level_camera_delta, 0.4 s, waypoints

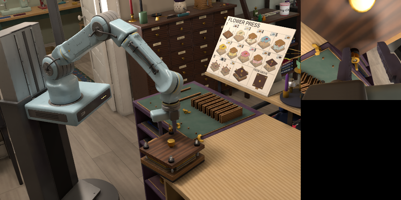R 18 683 1180, 0 100 0, -98 0 -22, 42. Base. Camera 788, -4 42 90, 100 10 0

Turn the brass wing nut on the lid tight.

R469500510500500500500 B500500500
